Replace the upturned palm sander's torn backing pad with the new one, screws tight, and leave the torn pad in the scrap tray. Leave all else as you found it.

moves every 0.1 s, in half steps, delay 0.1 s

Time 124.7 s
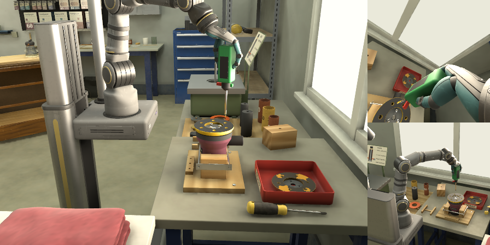C520 R529538489505600499587496451036t513513604i518562605m504562606e444491552

R483524486
hold
hold
hold
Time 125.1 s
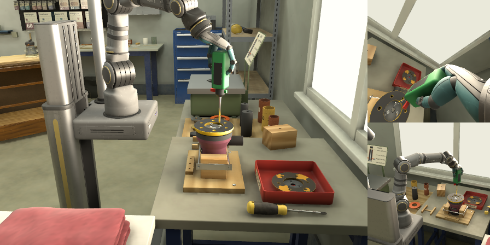C520 R526542487504600499587496450036t513513604i518562605m504562606e443491552

hold
hold
hold
R502496501
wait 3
R503502500
R504506501
R504510501
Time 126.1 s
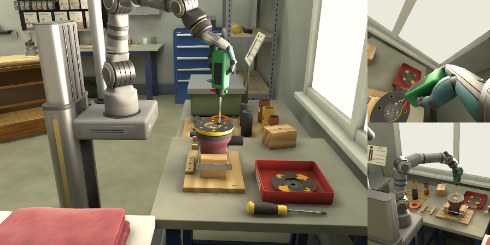C520 R526542487504600499587496450036t513513604i518562605m504562606e444491552

R502510501
R500512500
R500514500
R500516500
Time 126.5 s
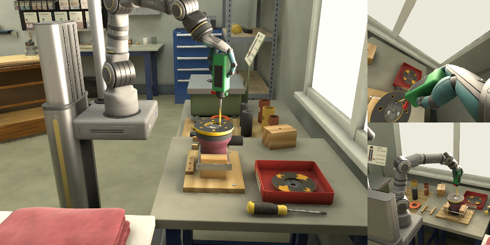C520 R526544487504600499587496450036t513513604i518562605m504562606e444491552

R500516500
hold
R503518500
hold
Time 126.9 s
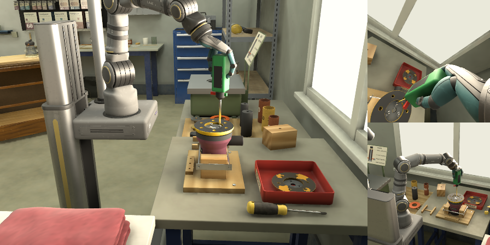C520 R526544487505600499587495450036t513513604i518562605m504561605e444491552

hold
hold
R501518498
hold
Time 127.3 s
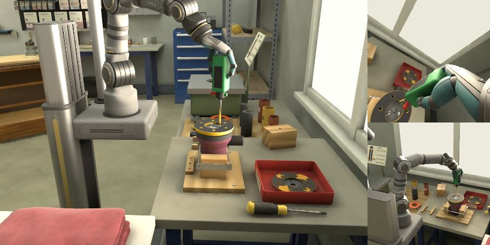C520 R526544487505600499587495450036t512513604i518562605m504561605e444491552

R501518498
hold
R503520500
Rt502528493i499488497
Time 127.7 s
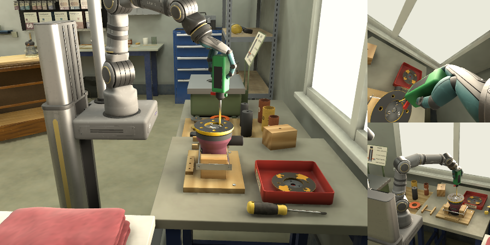C520 R526545487505600499587495450036t512513604i518562605m504561605e444491552

hold
hold
R503520497
hold
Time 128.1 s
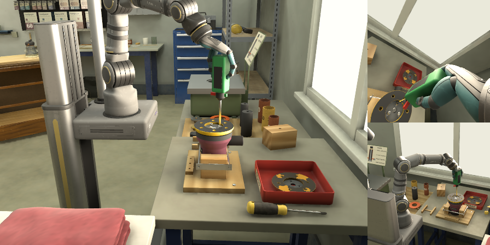C520 R526545487505600499587495450036t513513604i517562605m504561605e444491552

hold
Ri500486497m500487497
R503518500
hold
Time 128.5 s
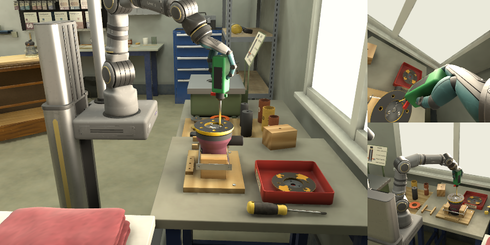C520 R526545487505600499587495450036t513513604i517562605m503561605e444491551

hold
hold
hold
hold
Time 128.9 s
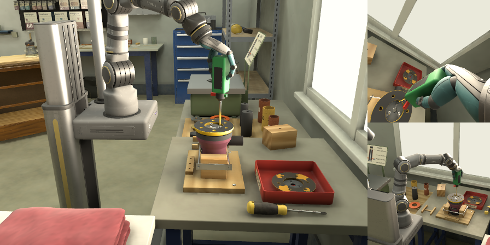C520 R526545487505600499587495450036t513513604i517562605m503562606e444491551

hold
hold
hold
hold
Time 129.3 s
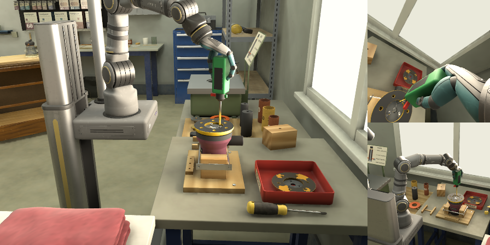C520 R526545487505600499587496451036t512513604i518562605m503562606e444491551

hold
Rt505528492m500485495
hold
Rt509528493
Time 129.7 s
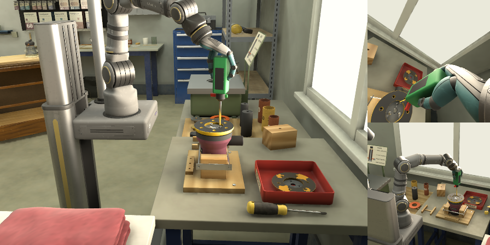C520 R526545487505600499588495452036t507514604i518561605m504563606e444491551

hold
hold
R500514497497492503500t511528493
R500514497499480502500
R500512497499470502500t512528493
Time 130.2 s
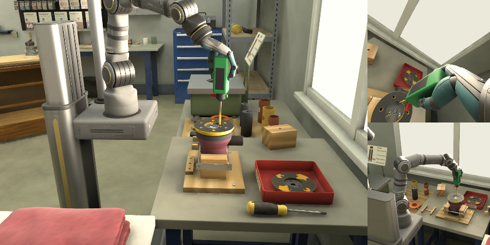C520 R526545487505600499588495453036t508514604i518561605m504563606e444491551

R500510497500468503500
R501506498500476503500
R501502498
R501498498
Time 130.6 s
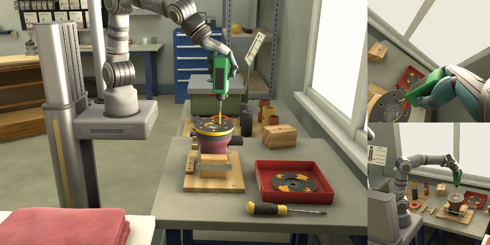C520 R526545487504600499595496468036t514513604i518561605m503562606e445492549

R501492498
R500486497
R499480494
R495470496
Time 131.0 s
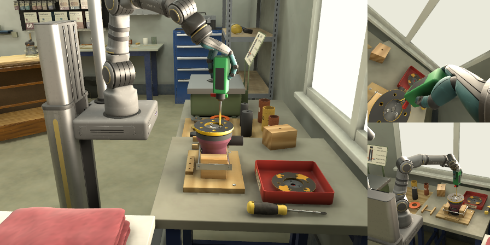C520 R526545487504600500595496470036t515513604i518562605m503561606e445492549

R489462501t503529492i499485496
R473460514t500529492m501487496
R459468526
R461498525
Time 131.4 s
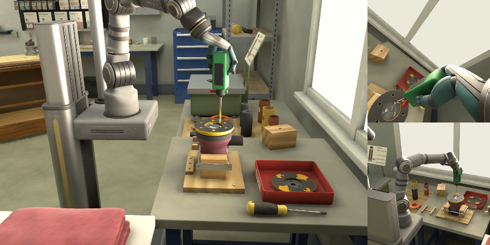C520 R524540488504600499595496470036t515513605i517562605m503561606e443491551

R473510517
R485512509
hold
R499502502
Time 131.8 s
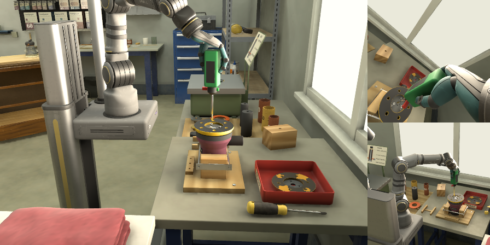C520 R520541490504600500595496470036t515513605i517562605m504561606e441491554

hold
hold
R502500504
R501500506
R501504506
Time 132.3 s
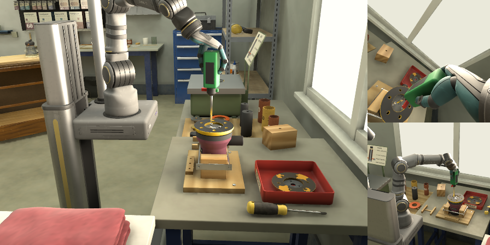C520 R519542491504600500595496470036t515513605i517562605m504561606e440491555

R499506504
hold
R502502501
hold
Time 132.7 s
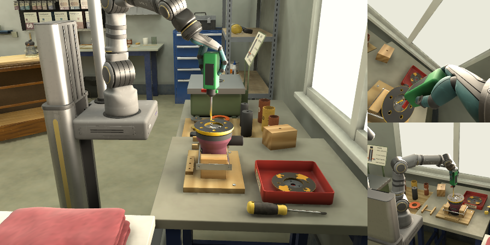C520 R519543492504600500595496470036t515513605i517562605m504561606e440491555

hold
R501500498
R503502497
R503508497
R501512498
R500514500
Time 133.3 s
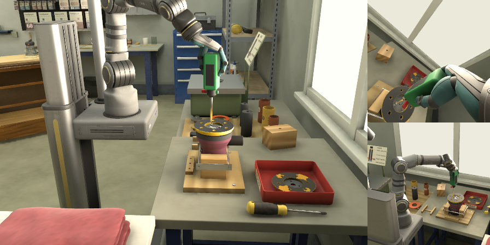C520 R520543491504600500595496470036t515513605i517562605m504561606e440491555

R500516500
hold
R501518498
hold
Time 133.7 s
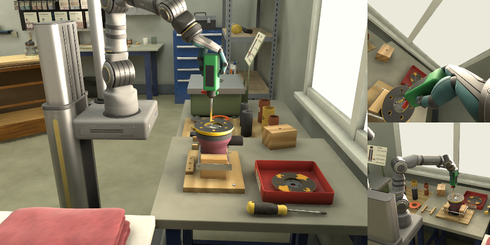C520 R519544492505600499595496470036t515513604i517562605m504561606e440491555

hold
R503518500
hold
R503518500
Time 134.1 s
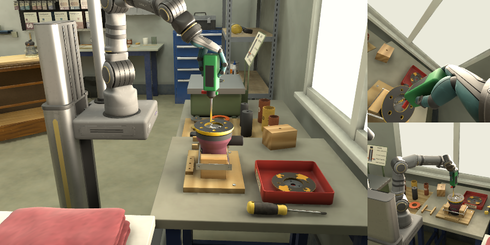C520 R519544491505600500595495470036t515513604i517562605m504561606e440491555

hold
R501518498
hold
R501520498
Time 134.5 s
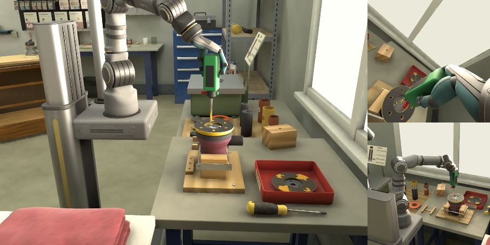C520 R520544492505600499595496470036t515513604i517562605m504561606e440491555

hold
hold
hold
hold
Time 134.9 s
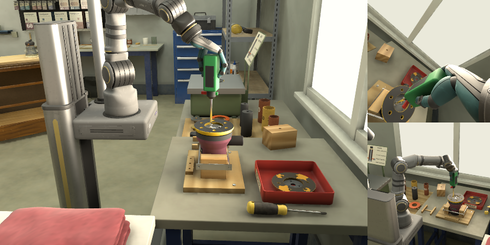C520 R519545492505600499595495470036t515513604i517562605m504561606e440491555

hold
hold
R503518500
hold
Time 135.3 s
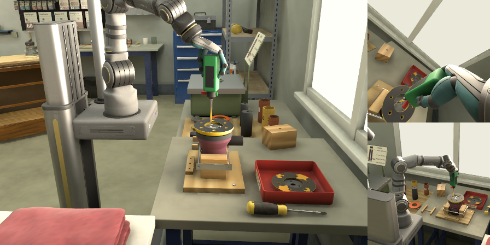C520 R519545492505600500595496470036t515513604i517562605m504561606e440491555

hold
hold
hold
hold
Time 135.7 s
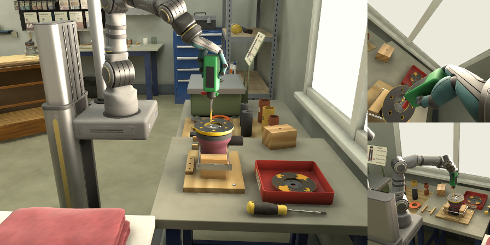C520 R520545492504600500595496470036t515513604i517562605m504561606e440491555

hold
hold
hold
hold
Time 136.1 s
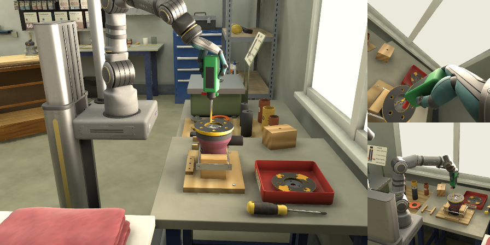C520 R520545492504600500595496470036t514513604i517562605m504561606e440491555

hold
Rt507528492i500486496m499485495
hold
Rt511528493m499483495
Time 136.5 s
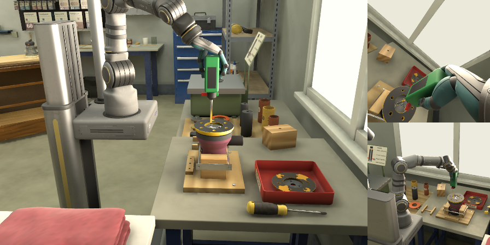C520 R520545492505600500596495472036t508514604i519561605m504564606e441491554

hold
Rt512528493
hold
Rt513528492i498486496
hold
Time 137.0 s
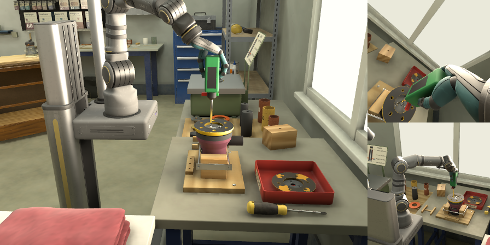C520 R520545492505600500596495472036t509514604i519561605m504564606e441491554

R500514497499502502500
R500512497499494502500t513528492
R500512497499484502500
R500512497500474503500t514529492
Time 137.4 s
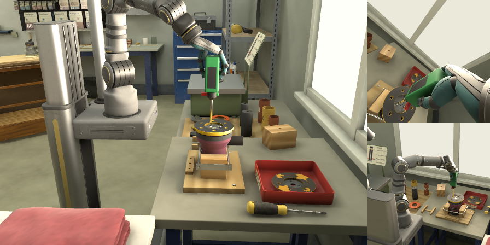C520 R520545492505600500597495476036t511513604i518562605m504563606e441491554

R501510498502470501500
R501506498502476501500
R501502498
R503496500
